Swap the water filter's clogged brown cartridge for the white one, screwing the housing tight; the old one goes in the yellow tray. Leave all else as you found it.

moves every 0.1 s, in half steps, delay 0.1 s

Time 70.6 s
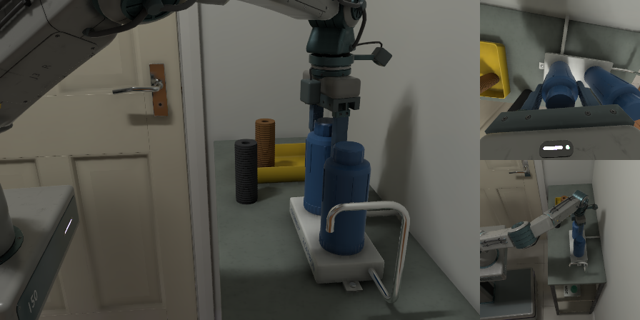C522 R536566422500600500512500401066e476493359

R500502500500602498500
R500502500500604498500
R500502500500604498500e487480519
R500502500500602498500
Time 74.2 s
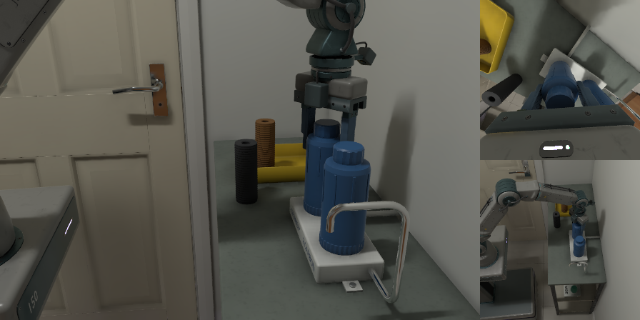C522 R536567423499600500564501423066e459475398

hold
hold
R500502500500504500534
hold
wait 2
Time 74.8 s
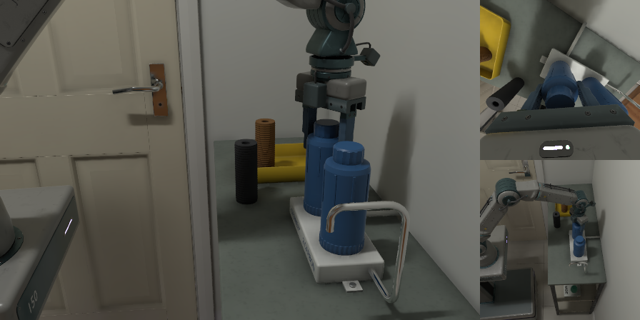C522 R536567423500600500561501421066e459475399

hold
R500500500
R500494500
R500476500
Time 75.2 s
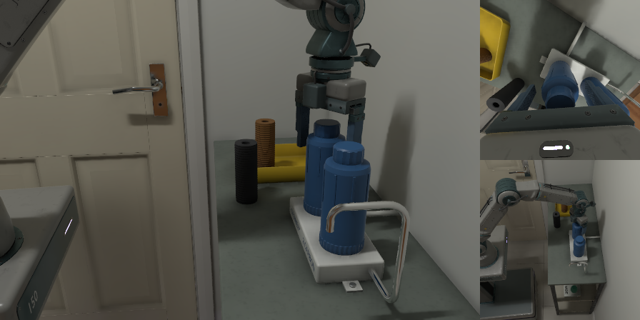C522 R536567423499600500560501420100e458475399

R500452500
R500428500
R496412498
R478414493
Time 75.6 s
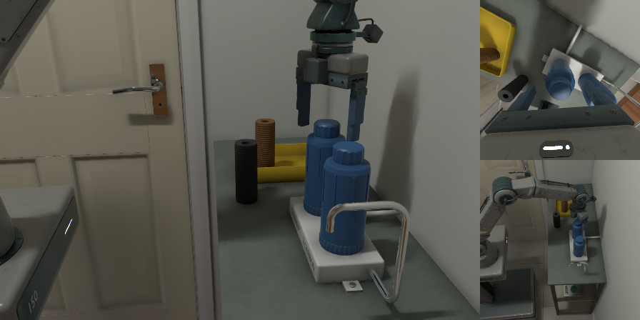C522 R535553423500600500560501420100e454471398

R459422486
R441434479
R433444476
R441464479
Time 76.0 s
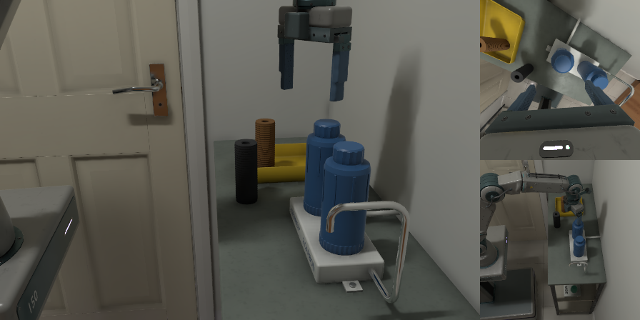C522 R524538419500600500560500420100e441462393

R455480486
R476494493
hold
hold
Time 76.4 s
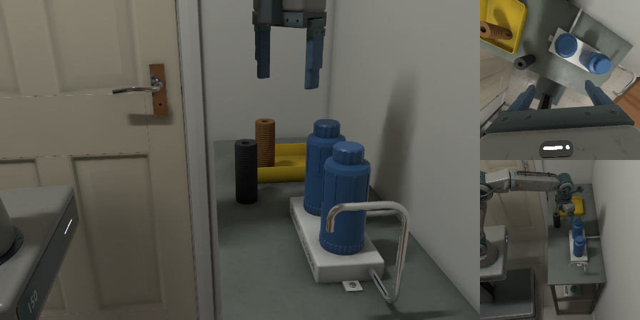C522 R518535417500600500560500420100e435459391

hold
hold
hold
hold
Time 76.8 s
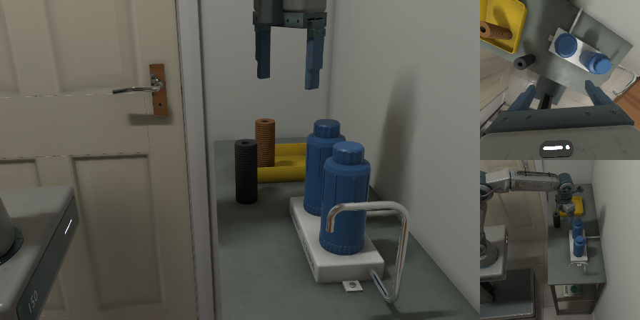C522 R518535417499600500560501420100e436459391

hold
hold
hold
hold
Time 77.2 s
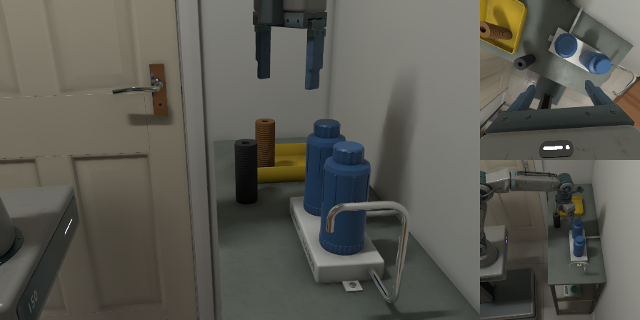C522 R518535417499600500560501420100e436459391

done
